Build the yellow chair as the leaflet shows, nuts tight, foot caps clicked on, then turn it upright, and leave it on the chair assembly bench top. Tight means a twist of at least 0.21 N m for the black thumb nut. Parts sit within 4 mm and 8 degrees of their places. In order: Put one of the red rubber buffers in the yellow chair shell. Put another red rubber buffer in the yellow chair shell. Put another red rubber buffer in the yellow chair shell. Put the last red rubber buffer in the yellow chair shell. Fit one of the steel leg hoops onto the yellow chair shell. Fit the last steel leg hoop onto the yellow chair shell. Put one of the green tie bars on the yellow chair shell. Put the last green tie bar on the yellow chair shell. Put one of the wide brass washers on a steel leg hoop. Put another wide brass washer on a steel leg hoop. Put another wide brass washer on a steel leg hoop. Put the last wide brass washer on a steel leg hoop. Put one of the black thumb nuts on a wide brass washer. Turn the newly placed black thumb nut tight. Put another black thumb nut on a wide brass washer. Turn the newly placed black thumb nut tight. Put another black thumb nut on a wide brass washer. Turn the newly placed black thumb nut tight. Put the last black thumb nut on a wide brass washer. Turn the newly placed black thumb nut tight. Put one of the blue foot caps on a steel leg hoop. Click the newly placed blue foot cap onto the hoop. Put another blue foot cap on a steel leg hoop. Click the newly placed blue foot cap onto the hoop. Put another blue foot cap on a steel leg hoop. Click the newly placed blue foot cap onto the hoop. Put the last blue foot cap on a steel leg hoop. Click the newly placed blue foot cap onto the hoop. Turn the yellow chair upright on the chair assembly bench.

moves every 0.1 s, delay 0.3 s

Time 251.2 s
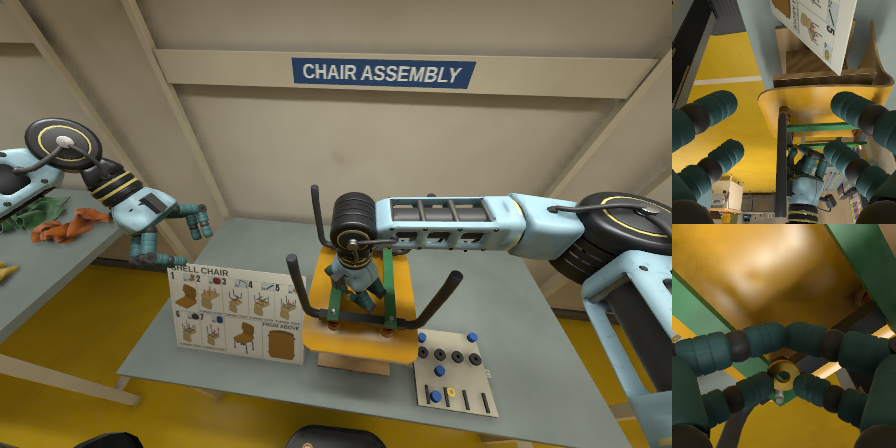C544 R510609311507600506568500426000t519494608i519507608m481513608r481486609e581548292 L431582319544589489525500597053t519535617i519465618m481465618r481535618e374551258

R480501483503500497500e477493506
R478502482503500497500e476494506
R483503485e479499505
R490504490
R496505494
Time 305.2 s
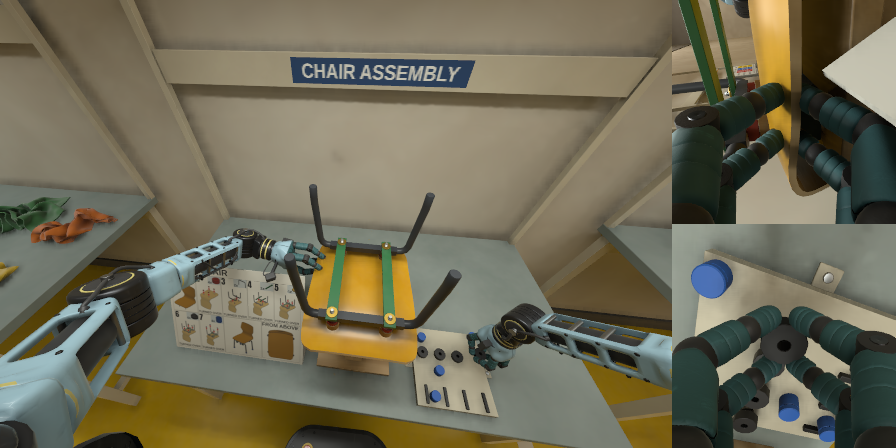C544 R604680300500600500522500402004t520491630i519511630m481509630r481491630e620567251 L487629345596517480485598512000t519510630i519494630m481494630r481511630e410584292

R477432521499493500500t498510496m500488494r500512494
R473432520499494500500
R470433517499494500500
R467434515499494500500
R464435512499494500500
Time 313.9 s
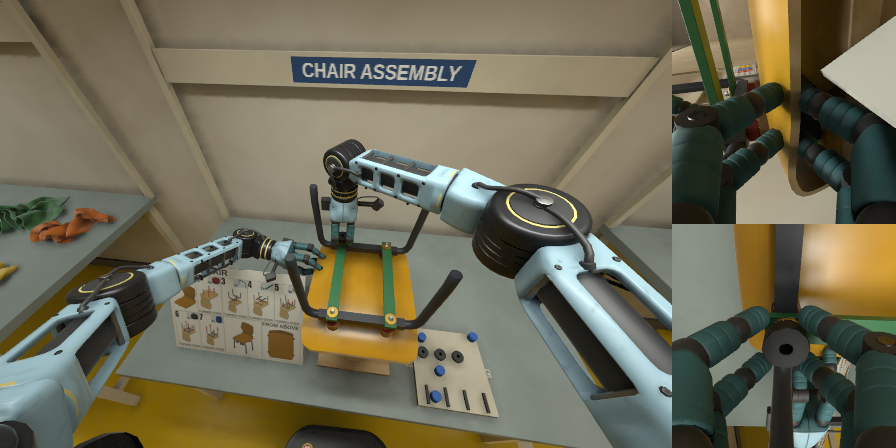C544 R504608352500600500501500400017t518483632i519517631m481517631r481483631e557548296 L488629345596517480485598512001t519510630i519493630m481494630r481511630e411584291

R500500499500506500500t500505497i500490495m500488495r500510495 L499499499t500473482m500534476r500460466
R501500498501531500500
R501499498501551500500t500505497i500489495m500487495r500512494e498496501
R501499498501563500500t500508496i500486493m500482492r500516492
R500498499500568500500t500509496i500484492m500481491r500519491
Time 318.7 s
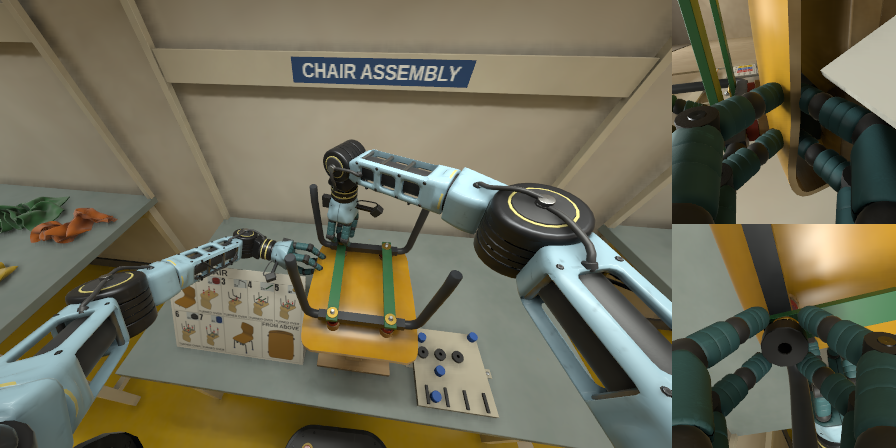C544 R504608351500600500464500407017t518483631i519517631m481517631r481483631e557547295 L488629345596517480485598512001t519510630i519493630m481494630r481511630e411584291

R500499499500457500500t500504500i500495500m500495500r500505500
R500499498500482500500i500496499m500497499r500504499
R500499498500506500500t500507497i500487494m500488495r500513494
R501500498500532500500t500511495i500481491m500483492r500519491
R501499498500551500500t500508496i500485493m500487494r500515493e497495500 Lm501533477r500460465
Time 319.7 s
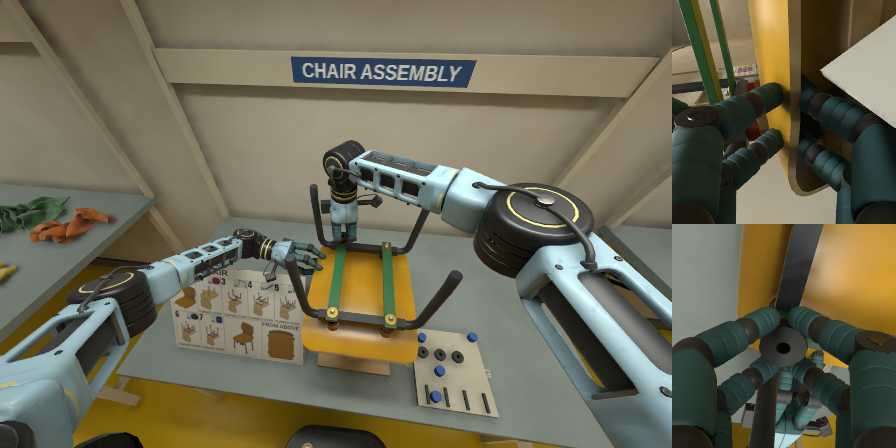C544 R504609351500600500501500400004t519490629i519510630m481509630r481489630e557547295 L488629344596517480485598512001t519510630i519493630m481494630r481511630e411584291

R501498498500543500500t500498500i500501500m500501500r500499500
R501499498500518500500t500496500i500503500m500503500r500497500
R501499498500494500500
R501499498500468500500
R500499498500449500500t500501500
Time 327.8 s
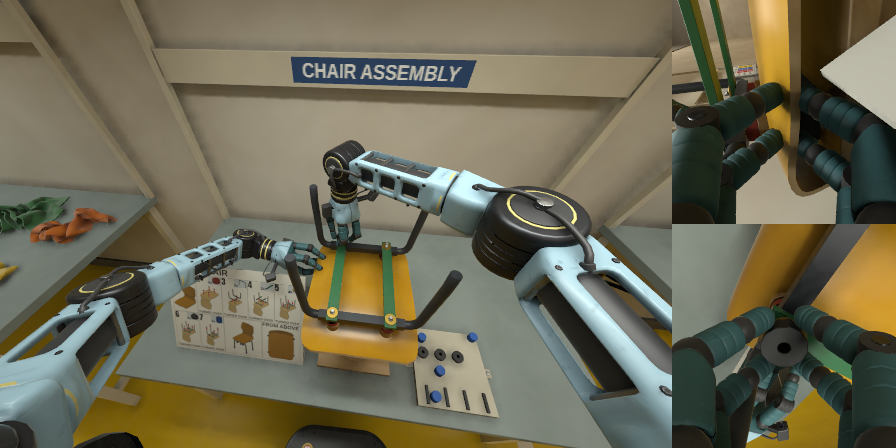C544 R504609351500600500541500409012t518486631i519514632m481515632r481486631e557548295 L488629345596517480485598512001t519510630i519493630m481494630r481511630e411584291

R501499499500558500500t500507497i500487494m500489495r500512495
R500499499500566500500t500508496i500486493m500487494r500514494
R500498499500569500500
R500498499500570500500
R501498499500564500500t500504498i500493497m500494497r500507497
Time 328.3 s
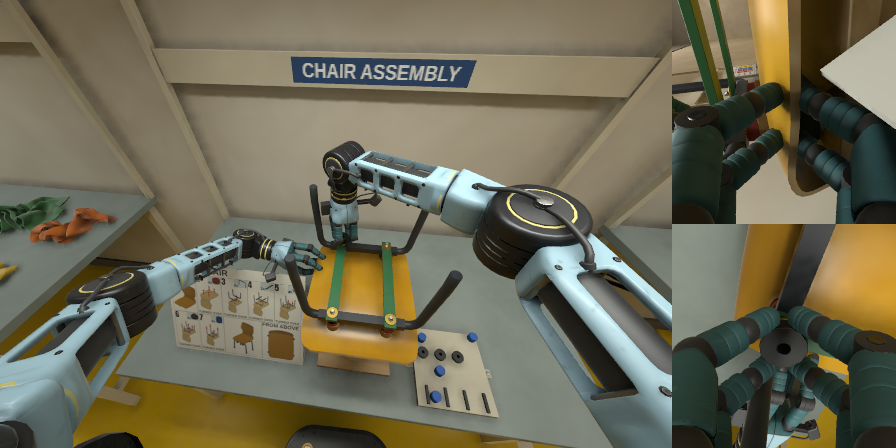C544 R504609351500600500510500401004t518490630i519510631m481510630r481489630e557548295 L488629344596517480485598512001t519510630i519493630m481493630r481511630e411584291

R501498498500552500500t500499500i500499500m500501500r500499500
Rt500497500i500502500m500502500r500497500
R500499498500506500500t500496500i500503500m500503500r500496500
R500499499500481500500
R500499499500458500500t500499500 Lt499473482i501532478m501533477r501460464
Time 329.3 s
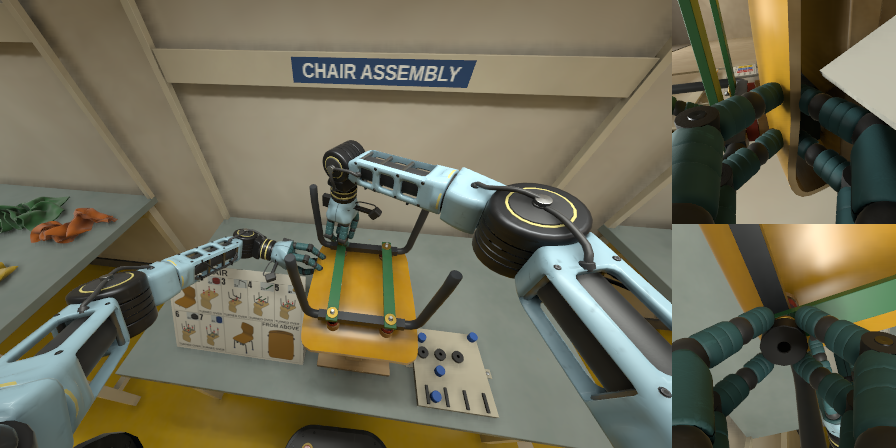C544 R504609351500600499464499407012t519486630i519515631m481514630r481485630e556547295 L488629345596517480485598512001t518510630i519493630m481494630r481511630e411584291

R500499499500448500500m500502501r500503501
Rr500504501
R501500498500494500500t500505499i500492497m500492498r500507498
R501500498500519500500t500516493i500477487m500475488r500522488
R501500498500542500500t500524487i500465476m500464477r500533476
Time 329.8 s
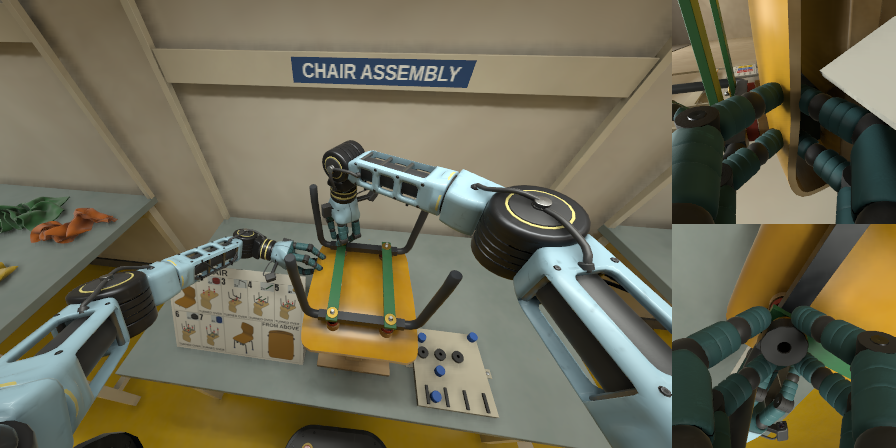C544 R504609351500600500546500411012t519484631i519512631m481515631r481487631e557548296 L488629345596517480485598512001t518510630i519493630m481493630r481511630e411584291

R501499499501558500500t500521488i500467476m500468477r500532476
R500497499501566500500t499516492i500471480m500473482r500529480
R500497499501570500500t499513493i500474482m500476484r500527482
R501497499500571500500t499512494i500475484m500477486r500525484
R501497499500565500500t499510495i500478486m500479488r500523486
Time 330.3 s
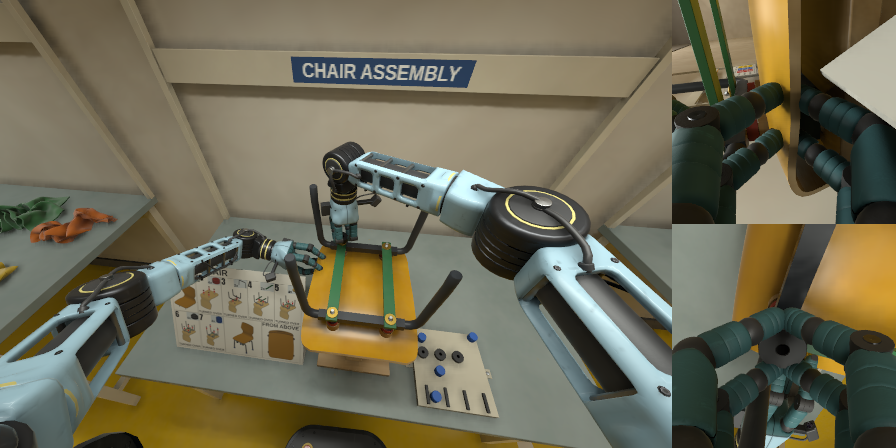C544 R504609351500600500511500401000t520495626i519505628m481505627r481494628e557548295 L488629345596517480485598512001t518510630i519493630m481493630r481511630e411584291

R501497499500552500500t499502500i500490495m500491496r500511495
R501497499500536500500t499493503i500505501m500505502r500496501
R501498499500520500500t499490504i500511503m500511503r500491502
Rt499489503i500512502m500511503r500490502
Rt499491502i500511502m500511502r500490502
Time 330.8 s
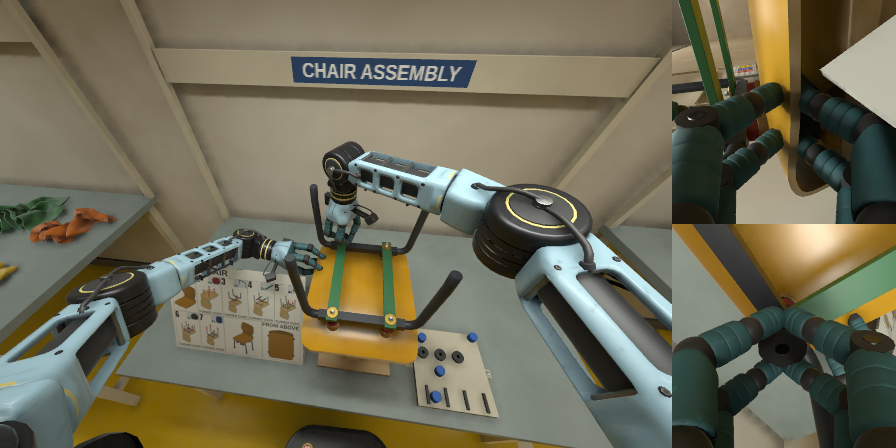C544 R504609351500600500432500426000t520493628i519506629m481506628r481492629e557548295 L488629344596517480485598512001t518510630i519493630m481493630r481511630e411584291

R500499498t500497501i500509502m500509502r500495501
Rt500501500i500502500m500502500r500499500
R501499498501499500500i500498500m500498500r500501500
R501499498501492500500r500502500
R501499498500481500500
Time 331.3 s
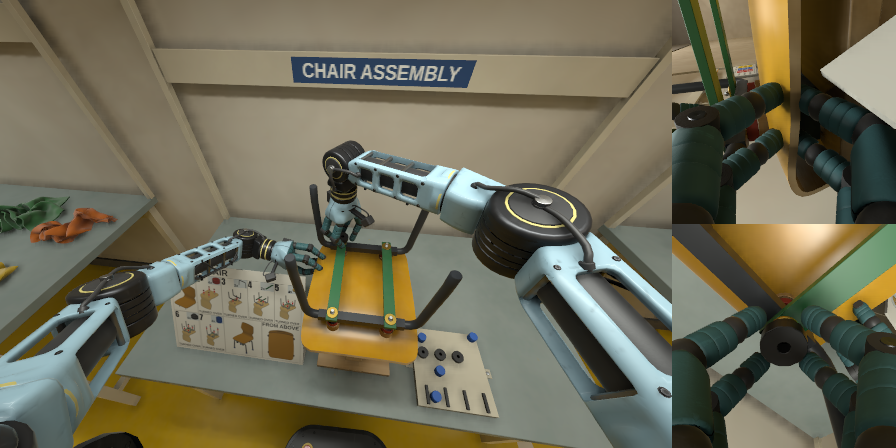C544 R504609351500600500424500435022t519481632i519520632m481519632r481482631e556547295 L488629345596517480485598512001t518510630i519493630m481493630r481511630e411584291

R501499499500463500500
R500500499500448500500
R500500499500437500500
R500500498500432500500
R501499498500430500500
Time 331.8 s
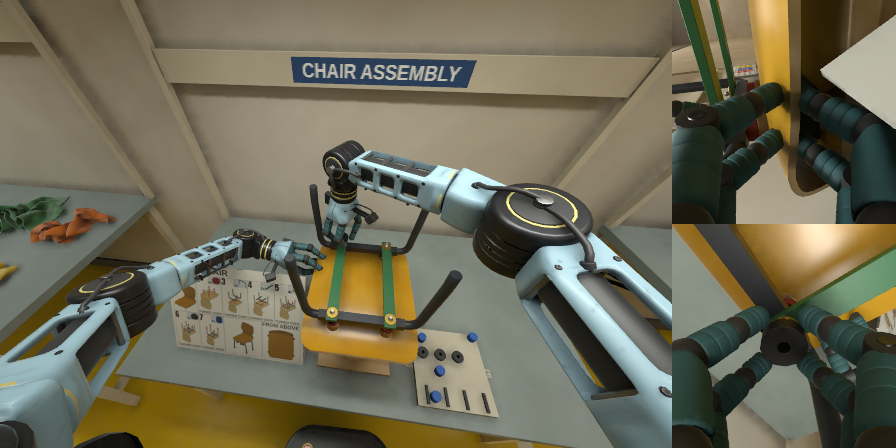C544 R504609351500600500441500419018t519483631i519517631m481517631r481484631e557547295 L488629345596517480485598512001t518510630i519493630m481493630r481511630e411584291

R501499498500432500500t500505500i500494500m500494500r500506500
R501499498500442500500
R500500498500458500500t500505500
R500500498500482500500t500505498i500492497m500492497r500508497
R501500499500506500500t500507496i500487494m500489494r500512494
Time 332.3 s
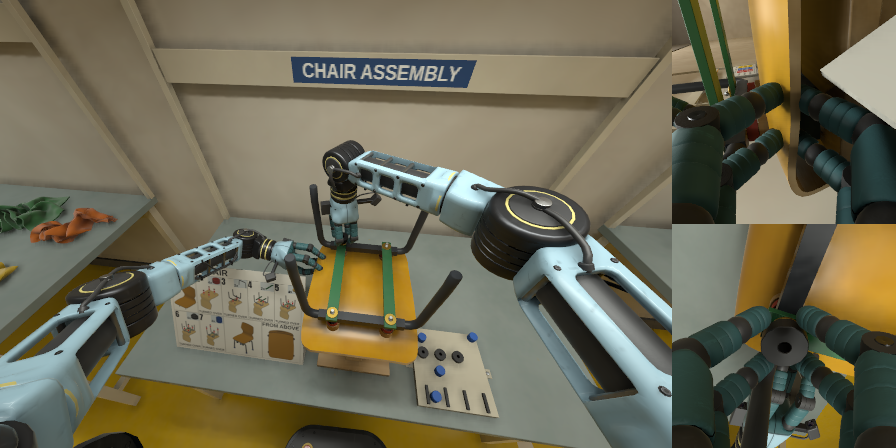C544 R504609351500600500528500404012t519486631i519514631m481514631r481486631e557548295 L488629345596517480485598512001t518510630i519493630m481493630r481511630e411584291

R501499499500531500500t500503498i500492496m500494497r500507496e498498499
R501499499501551500500r500507497
R501499499501563500500t500505498i500489495m500491496r500510496
R501499499501568500500t500509497i500484493m500485493r500516493
R501498499500570500500t500511495i500481491m500481491r500519491
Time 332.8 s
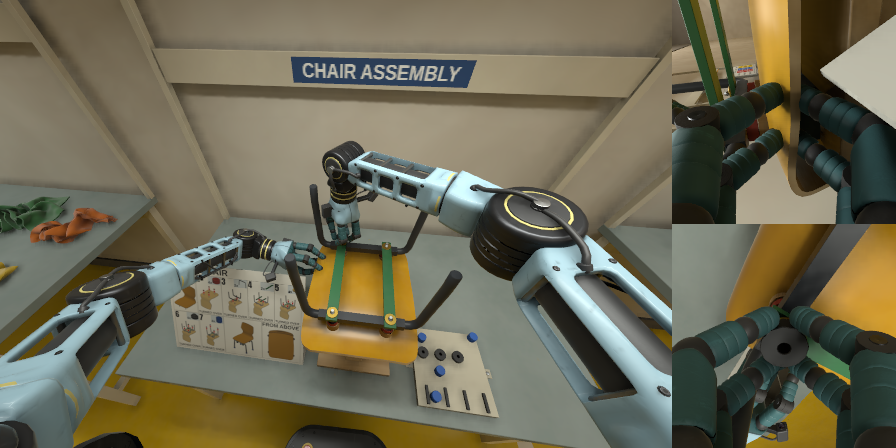C544 R504609351500600499541499409006t519490630i519511631m481510630r481489630e556549295 L488629345596517480485598512001t518510630i519493630m481493630r481511630e411584291

R501498498500568500500t500508496i500484493m500485493r500515493
R501498498500558500500t500502499i500495498m500496498r500504498
R501498498500543500500t500497500i500501500m500502500r500498500
R501498498500518500500t500496500i500504500m500504500r500496500
R501499499500494500500i500503500m500503500
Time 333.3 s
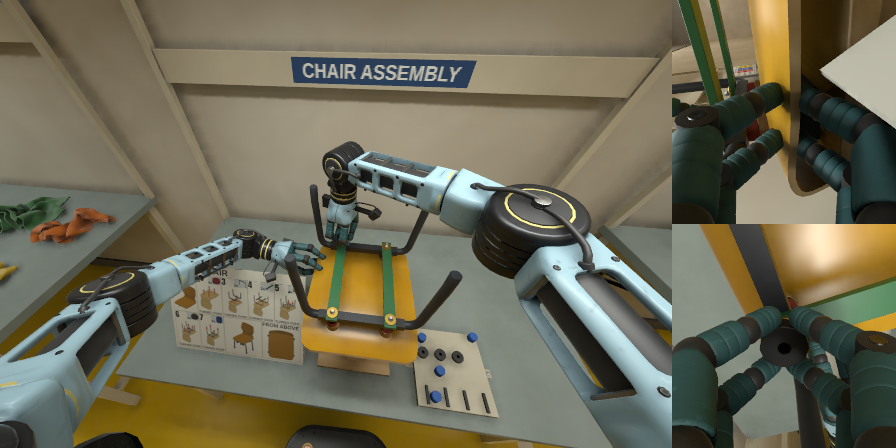C544 R504609351500600500455500411004t519491629i519511630m481509630r481491630e556548295 L488629345596517480485598512001t518510630i519493630m481493630r481511630e411585291

R500499498500468500500
R500499498500449500500
R500499498500437501500
R501500498500432501500
R501500499500431500500
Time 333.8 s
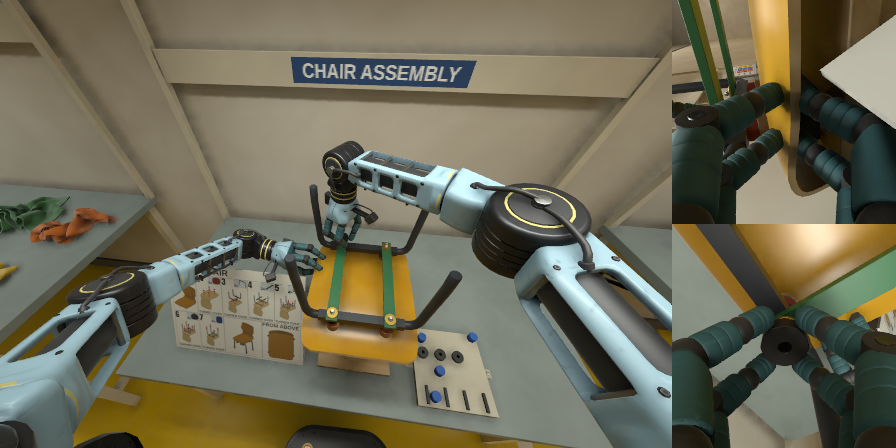C544 R504609352500600500436500423012t519486629i519515631m481513630r481486630e556548295 L488629345596517480485598512001t518510630i519493630m481493630r481511630e411585291

R501500499500432500500t499496502i500496501m500502501r500503501
R500499499501442500500
R500499498500457500500t500498501i500499500m500501500r500499500
R501500498500482500500t500512496i500483492m500483493r500516493
R501500498500506500500t500523489i500469481m500468482r500530482
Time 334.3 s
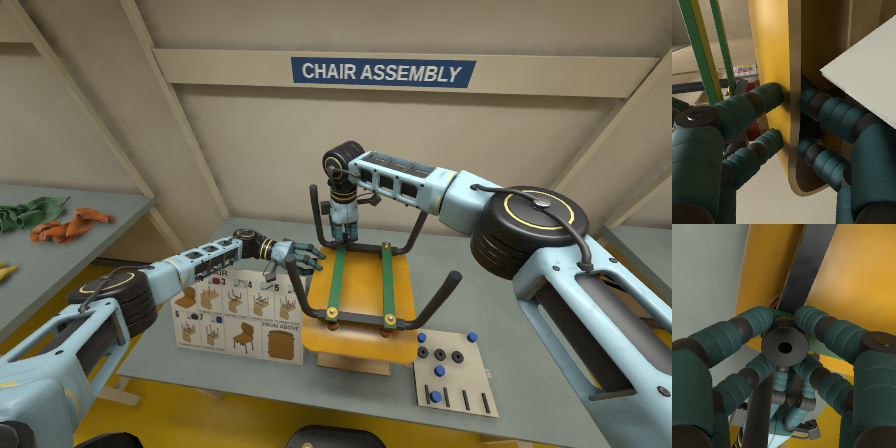C544 R504609352500600500528500404014t519484631i519514631m481514631r481487631e556548295 L488629345596517480485598512001t518510630i519493630m481493630r481511630e411585291

R501499499501532500500t500525486i500464474m500463475r500535475
R501498499501551500500t500519490i500469478m500470480r500530479
R501498499501563500500t499514493i500473482m500474484r500526483 Lt501473482i500532479m500533478
R501497499500569500500t499511495i500476485m500478487r500524486
R501498499500571500500t499510495i500478487m500480488r500522487e495495500
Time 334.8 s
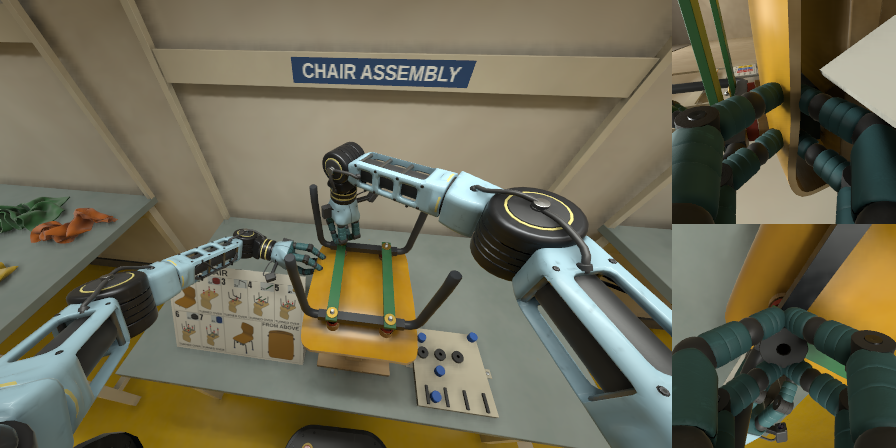C544 R504610351500600500536500407000t520495627i519506629m481505628r481495628e557549295 L488629345596517480485598512001t518510630i519493630m481493630r481511630e411585291

R501498499500570500500t499509496i500479488m500481489r500520488
R501498499500559500500t499505498i500486492m500488493r500514492
R501498499500544500500t499496502i500499499m500501500r500501499
R501498499500519500500t499490503i500509502m500510503r500491502
R501498499500495500500t499489503i500510502m500511503r500490502
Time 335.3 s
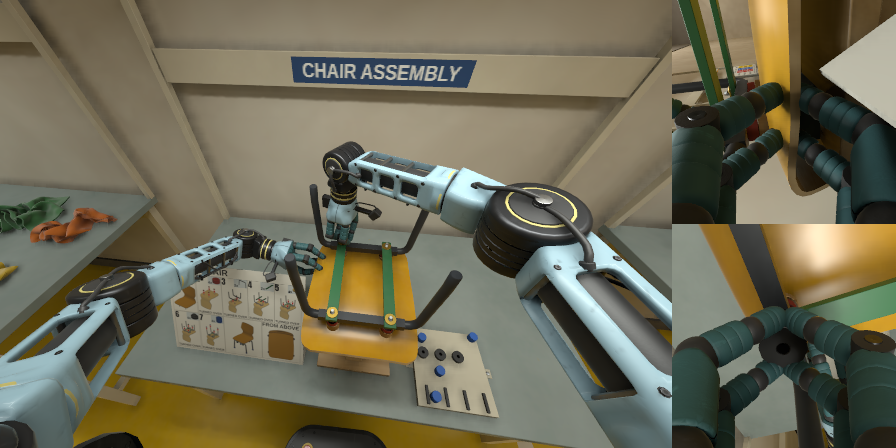C544 R504609351500600500456500410000t520495627i519507629m481505628r481494629e557547295 L488629345596517480485598512001t519510630i519493630m481493631r481511630e411584291

R501499498500469500500t499490503i500510502m500511503r500489503
R500499497500449500500t499495501i500508501m500511502r500493501
R500500497500437500500t499500500i500505501m500508501r500498500
R501500498500432500500t500501500i500501500m500501500r500501500
R501500498500430500500i500498500m500498500
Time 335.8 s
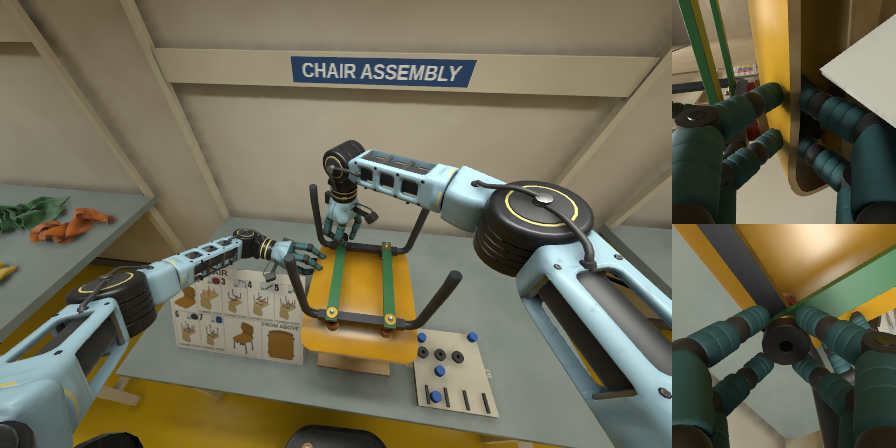C544 R504609352500600500441500419018t519482631i519517631m481515631r481483631e556547295 L488629344596517480485598512001t519510630i519493630m481493631r481511630e411584291

R501499499501432500500t500506500i500494500m500494500r500505500
R500499499501442500500m500494500r500505500
R500499498500458500500t500505500i500494500m500494500r500505500
R500499498500482500500t500503499i500495499m500495499r500504499
R501499498500506500500t500507497i500489496m500490496r500510496
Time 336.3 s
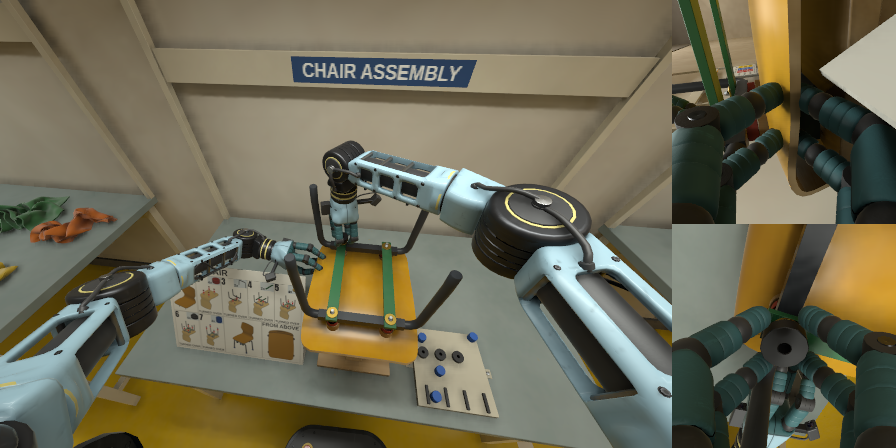C544 R504609351500600500528500404014t518486632i519516631m481516632r481485631e556548295 L488629345596517480485598512001t519510630i519493630m481493631r481511630e411584291

R501499498500531500500t500508496i500486494m500488494r500514494
R501499498500551500500t500506497i500488495m500491496r500511495
R501499498500563500500i500490496
R501499498501568500500t500506498i500489495m500491496r500511495
R501498498501570500500t500507498i500488495m500490496r500512495
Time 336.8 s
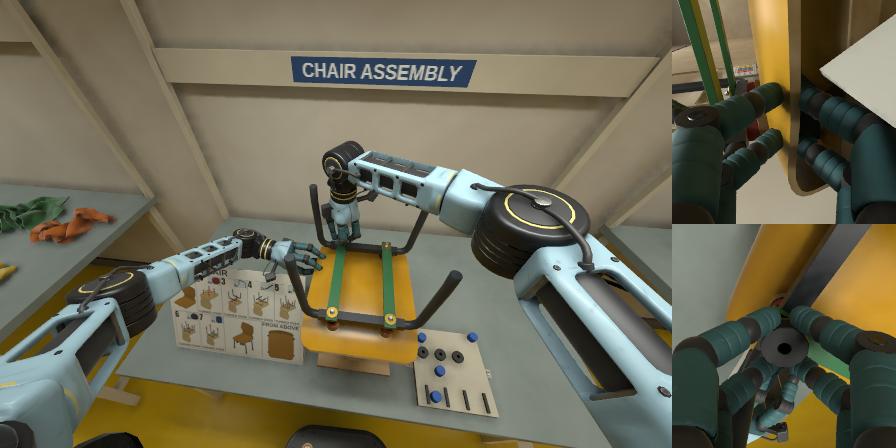C544 R504609351500600500535499406004t519491630i519511631m481510630r481489631e556548295 L488629344596517480485598512001t519510630i519493630m481493631r481511630e411584291

R500498498500568500500t500505498i500490496m500492497r500510496
R500498498500558500500t500501499i500497499m500497499r500503499
R500498499500544500500t500498500i500501500m500501500r500499500
R501499499500527500500t500497500i500503500m500503500r500497500
R501499499t500497500i500504500m500504500r500497500
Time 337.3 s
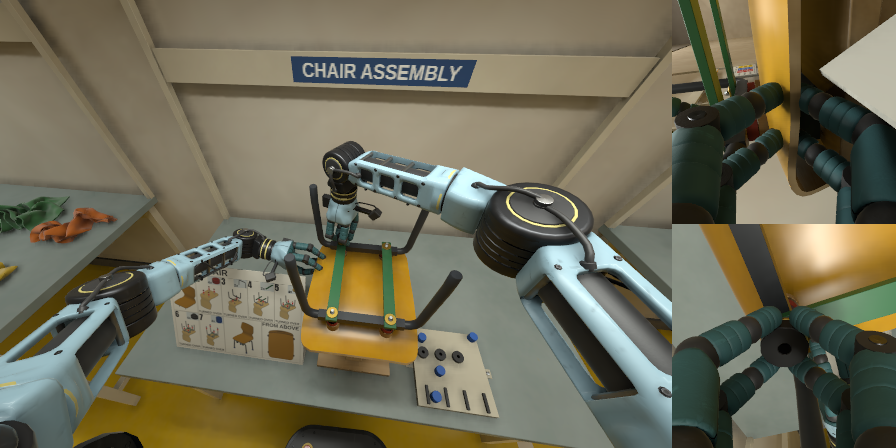C544 R504609351500600500447500415004t519491630i519511631m481510630r481489631e557547295 L488629344596517480485598512001t519510630i519493630m481493631r481511630e411584291

hold
Rm500501500
hold
Rt500498500m500501500r500499500
R501499498500495500500
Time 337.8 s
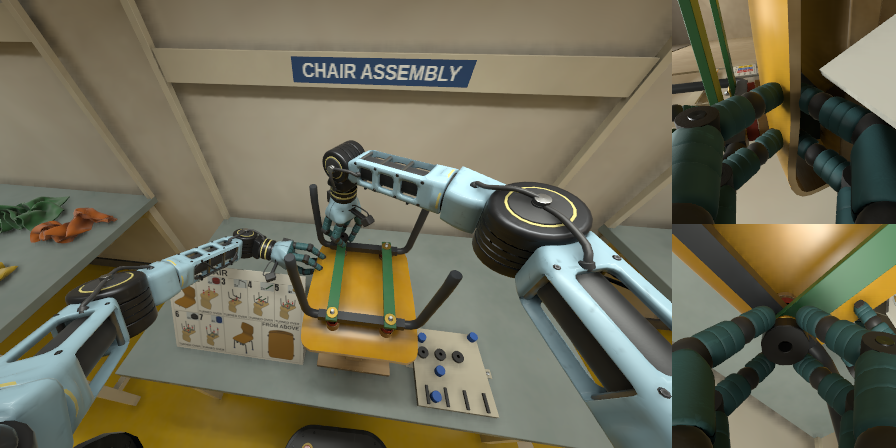C544 R504609352500600500424500435012t519487630i519516631m481514631r481486631e556547295 L488629345596517480485598512001t519510630i519493630m481493631r481511630e411584291

R501499498500487500500t500498500m500502500r500499500
R500499498500472500500t500498501r500499500
R500499498500455500500
R500500498500442500500
R501500498501434501500
R501500498501431501500
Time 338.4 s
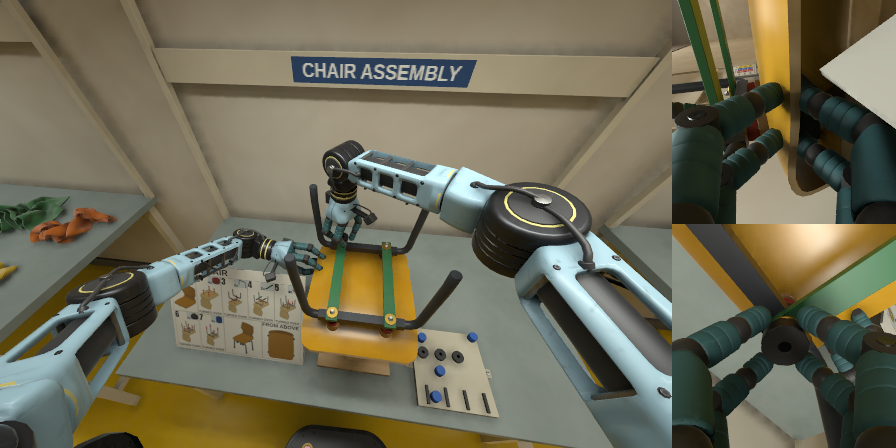C544 R504609352500600499436500423016t519484631i519516631m481516631r481484631e556547295 L488629345596517480485598512001t519510630i519493630m481493631r481511630e411584291

R501499498500430501500
R501499498500437500500t500506500i500495500m500496501r500505500
R500499498500449500500
Ri500495500m500496500r500505500
R501499498501493500500t500503498i500496498m500496498r500504498
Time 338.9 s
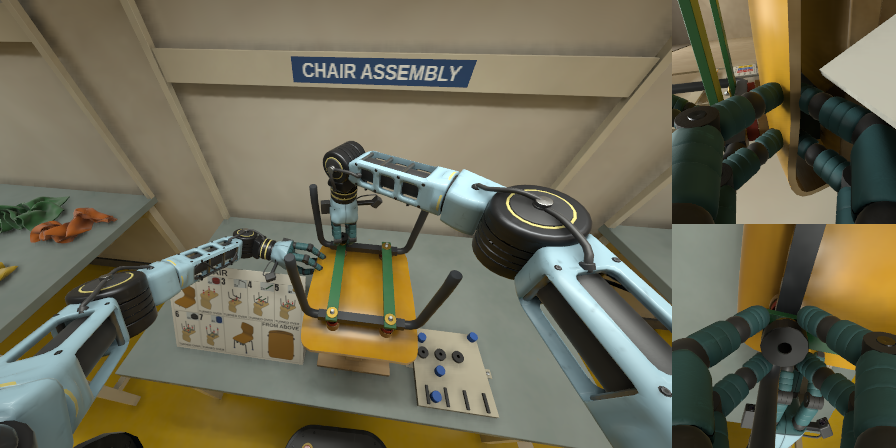C544 R504609351500600500520500402016t519483631i519516631m481516631r481484631e557548295 L488629345596517480485598512001t519510630i519493630m481493631r481511630e411584291

R501499498500519500500t499507496i500488494m500488494r500511494
R501499499500542500500t499510495i500484492m500485493r500515493
R500499499500558500500t499508496i500488494m500488494r500511495
R500498499500566500500t500508496i500488494m500487494r500511495
R500498498501569500500t500509496i500485493m500485493r500513493
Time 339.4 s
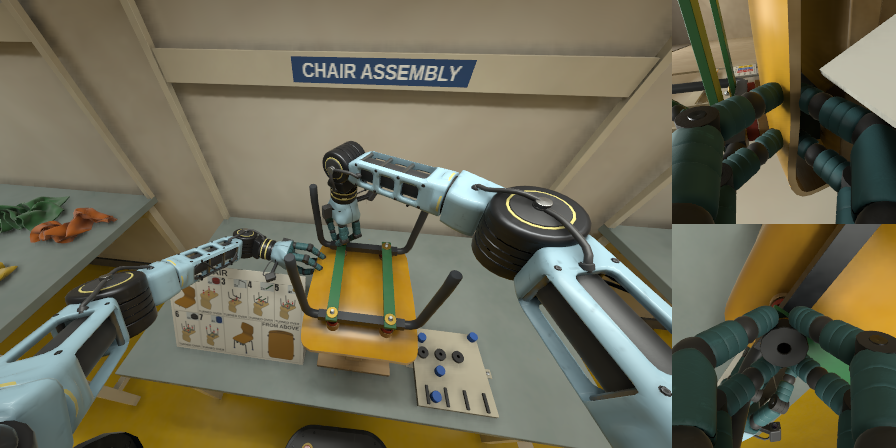C544 R504609351500600500541500409005t519489630i519510630m481512630r481490629e557548295 L488629344596517480485598512001t519510630i519493630m481493631r481511630e411584291

R501498498500570500500t500511496i500483492m500483492r500516492
R501498498500564500500t499508497i500486493m500486493r500513493
R501498499500552500500t499501500i500495498m500495498r500505498e495494500
Rt499493502i500505501m500505501r500494501
R501498499500507500500t499491502i500509502m500508502r500491502
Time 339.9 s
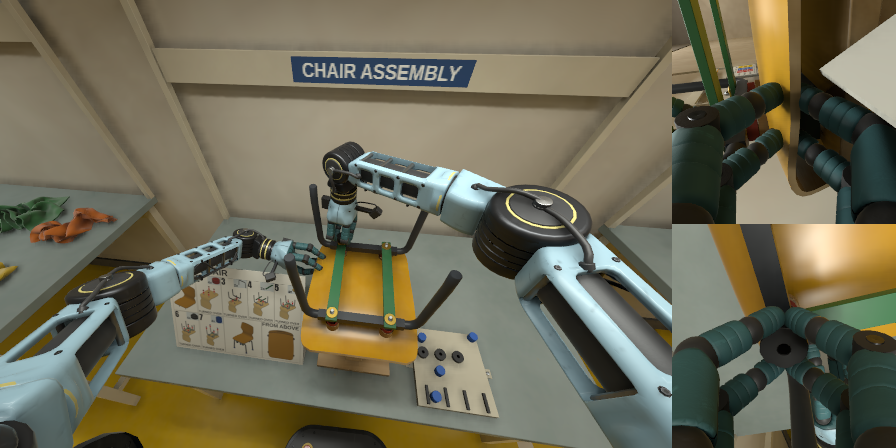C544 R504609351500600500455500411000t519493629i519508629m481508629r481493629e557548295 L488629345596517480485598512001t519510630i519493630m481493631r481511630e411584291

R501498499500481500500t499491502i500509502m500508502r500490502 Lm500534477
R500499498500458500500t499492501i500509502m500508502r500492502
R500499497500442500500t500497500i500506501m500506501r500497501
R500500497500433500500t501500500i500501500m500502500
R501500498500431500500t500502500i500499500m500499500r500501500
